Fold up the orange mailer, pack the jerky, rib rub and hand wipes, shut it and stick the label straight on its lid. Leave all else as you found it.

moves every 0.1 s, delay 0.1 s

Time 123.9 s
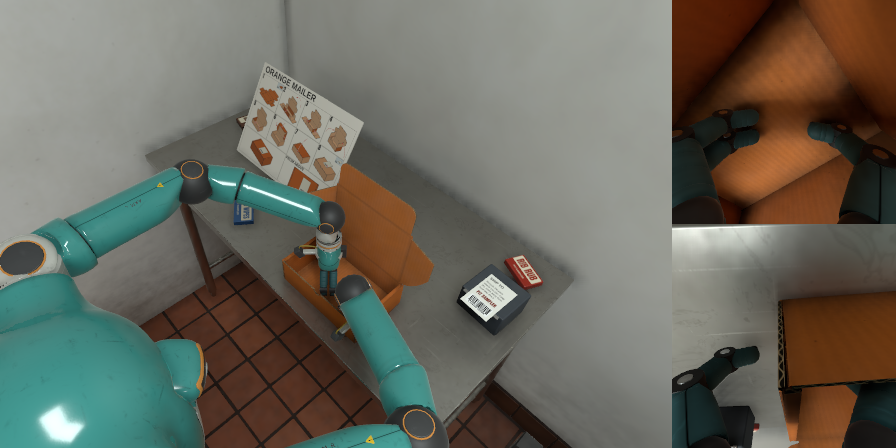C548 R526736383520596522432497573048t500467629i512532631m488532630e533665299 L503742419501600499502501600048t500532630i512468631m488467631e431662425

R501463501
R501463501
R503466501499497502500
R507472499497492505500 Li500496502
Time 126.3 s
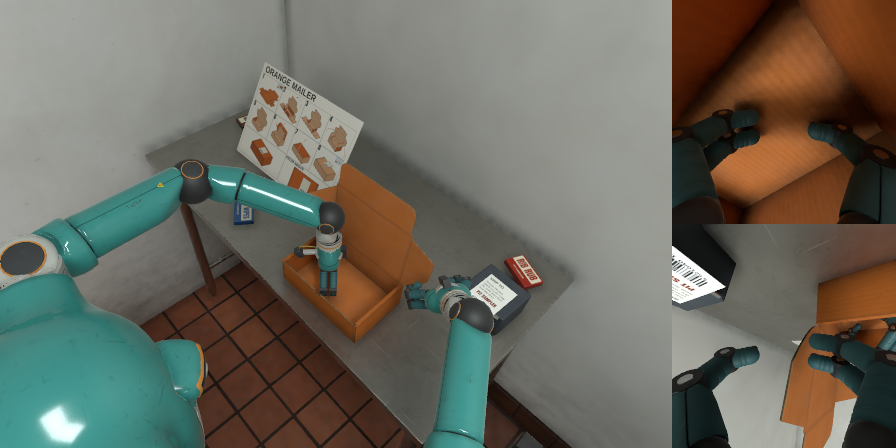C548 R558710396493565576404518477048t500467629i512532631m488532630e535675283 L503742419501600500502500600048t500533630i512468630m488468630e431662425

R480511514500500500500
R480506499
R478504487e502495479 Lt500501502
R478502481e502493475
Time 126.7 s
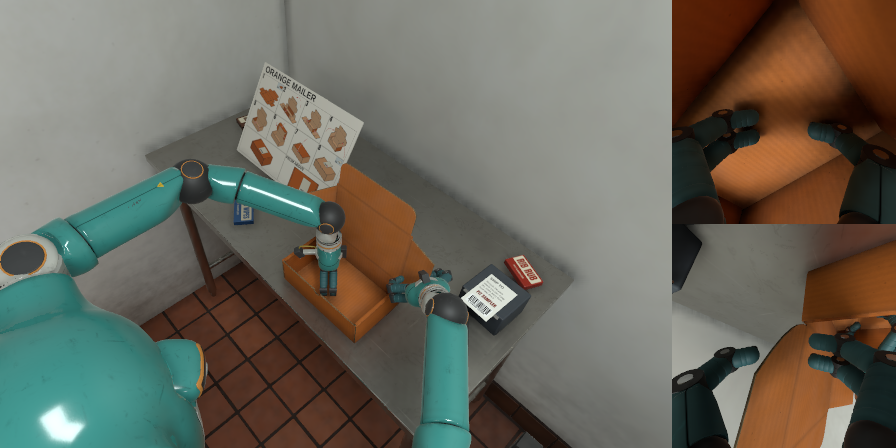C548 R548713399494564576404518477048t500467629i512532631m488532630e536675280 L503742419501600499502501600048t500532630i512468630m488468631e431662425

R477501482e501494477
R474502487t500501500e501495482
R471501494
R471501504
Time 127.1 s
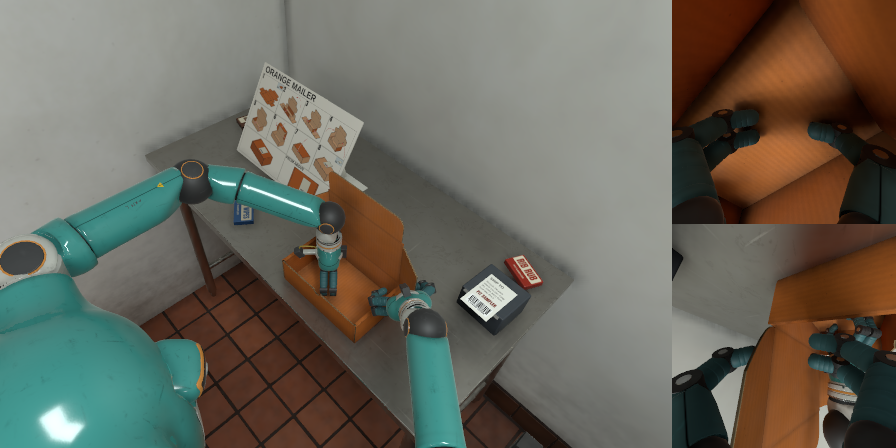C548 R537714392494564576404518477050t500465630i512532631m488532630e536673273 L503742419501600499502501600048t500532630i512468630m488468631e431662425

R474503512t500504499
R476506516
R481507515t500504499
R486506513t500503499
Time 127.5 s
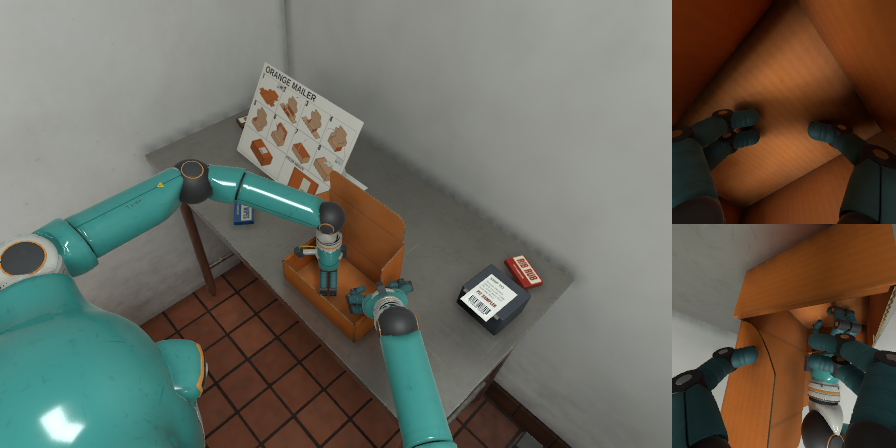C548 R526715396494564576404518477048t500467630i512532631m488532630e536675278 L503742419501600500502500600048t500532630i512468630m488468631e431662425

R493504509
R498503505 Li500496504
R500502503
R501502502500500500500
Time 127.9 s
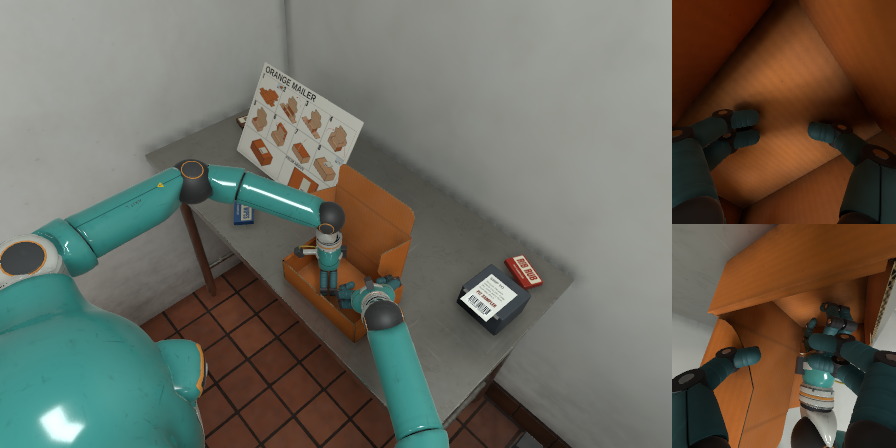C548 R523716398494564576404518477046t500468629i512532631m488532630e535677280 L503742419501600500502500600048t500532630i512468631m488468631e431662425

Rt500499501
hold
hold
R501499496 L499504501i500495503
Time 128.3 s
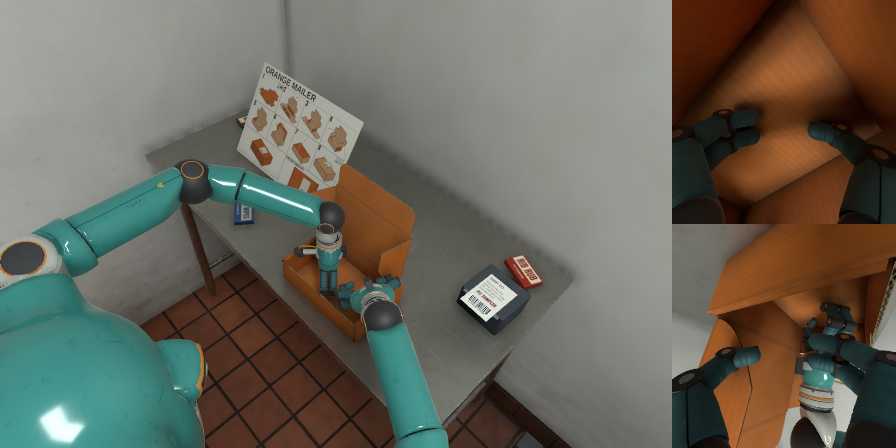C548 R523716398494564577404518477047t500468629i512532631m488532630e535677280 L503742419501600499502501600048t500532630i512468631m488468631e431662425

R502496489t500499500 L500493501
R504490480t500499500 L500477501
R506485471501499500500t500499501 L500461500t500500499i500499500m500500499
R509483464 L499456499t500500498i500503497e496474501
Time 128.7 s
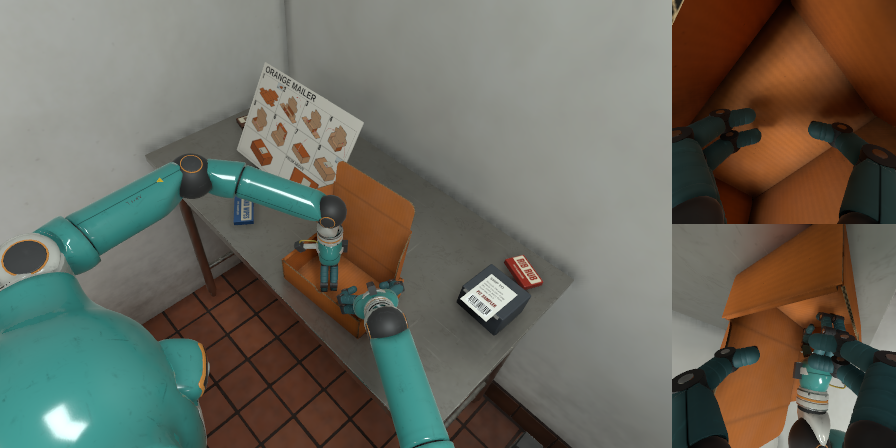C548 R525712390494564577404518477048t500467630i512532631m488532630e536673271 L503732419500600500502500600050t500533631i512464634m488469632e430657426

R512484463t500501500 L498458499i500504497m500499498e496475500
R512486470t500500499 L495460498m500499499e493476502
R508492480 L488463495e488477506
R504497490 L476466489e479476512
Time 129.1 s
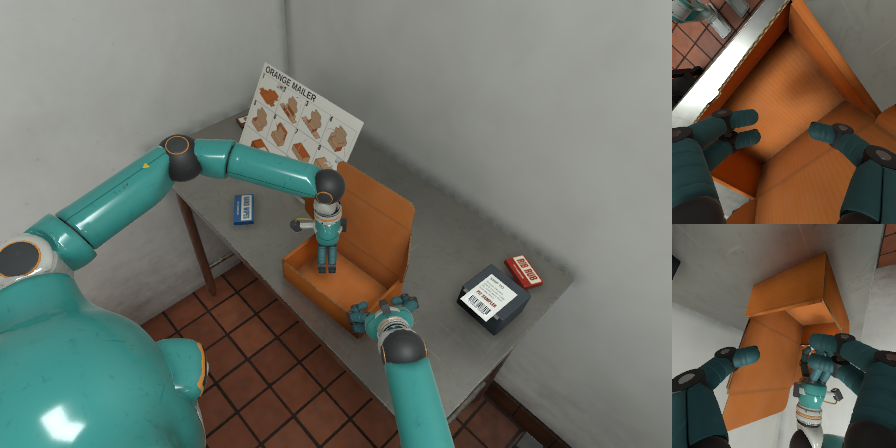C548 R529705377493563577404518477048t500467629i512532631m488532630e535665257 L501714418500600500502500600048t500533630i512467631m488468631e426645428

L466469486
L468477487
L477485490
L489493495
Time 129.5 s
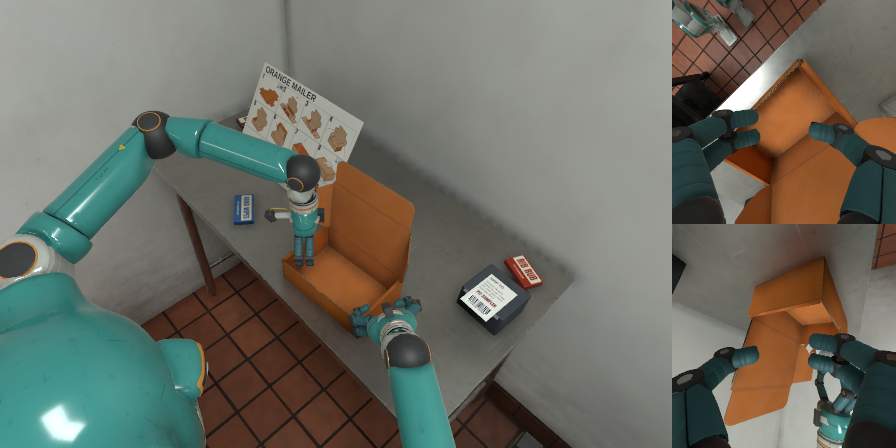C548 R529705376493563577404518477048t500466629i512532631m488532630e534665256 L488703413501600501502499600048t500533629i512468631m488468631e415637433

L497498499
L500501500499500501500
hold
L500502500
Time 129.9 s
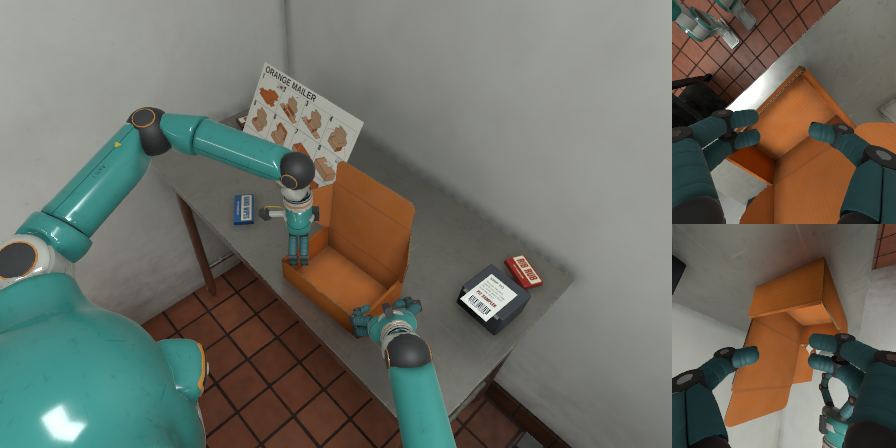C548 R530705376493563577404518477048t500466629i512532631m488532630e535665256 L487702412500600500502500600048t500533629i512468631m488468631e415637433

hold
R499501500
R499501499 L500502500
hold
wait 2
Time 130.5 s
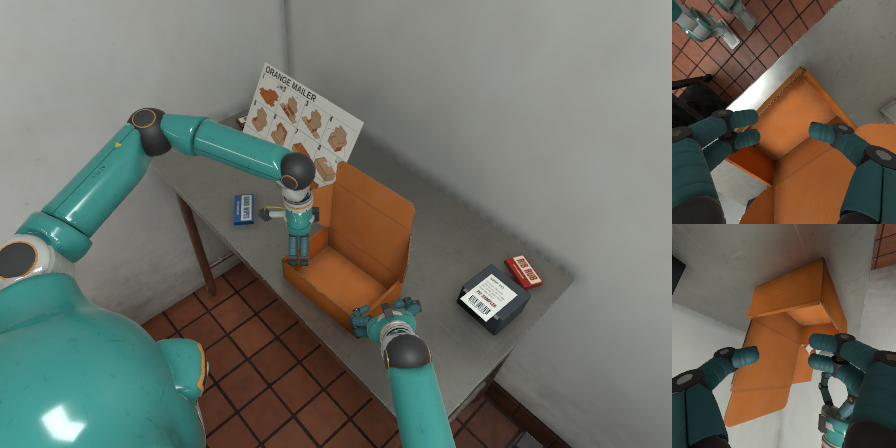C548 R529705376493563577404518477048t500466629i512532631m488532630e534665256 L487702412500600500502500600049t500534630i512467631m488468631e415637433

Lt500501502i500499502m500498502
Lt500507509i500490510m500489510
Lt500524516i500475516m500474516
Lt500532515i500469514m500469514
Lt500530508i500474507m500474507
Lt500519501
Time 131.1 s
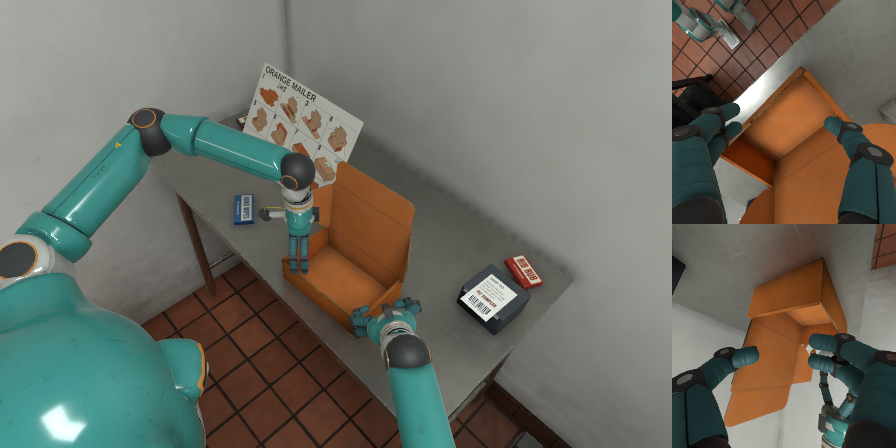C548 R529705376493563577404518477048t500466629i512532631m488532630e534665256 L487702412500600500502500600112t500565647i512436647m488436647e415637433

Lt500510498i500490499m500490499
hold
hold
Rt500499502i500502502m500502502
Rt500491510i500511510m500511510 Lt500501500
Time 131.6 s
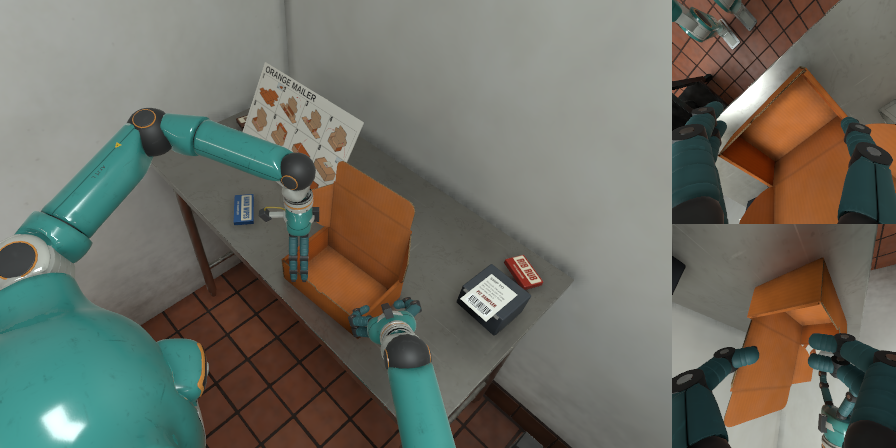C548 R529705376493563577404518477049t500466630i512532631m488532630e534665256 L487703412500600500502500600126t500574645i512426646m488426646e415637433

Rt500477516i500526516m500526516
Rt500465514i500531514m500531514
Ri500526507m500526508
Rt500483501m500514502
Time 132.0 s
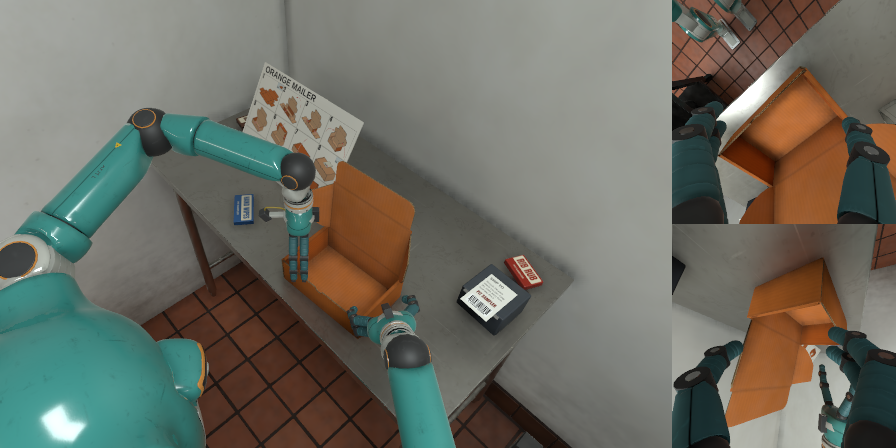C548 R529705376493563577404518477113t500434647i512564647m488565647e534665256 L487703412500600500502500600126t500575645i512426646m488426646e415637433

Rt500491499i500510499m500509499
Rm500505499
hold
Ri500501500
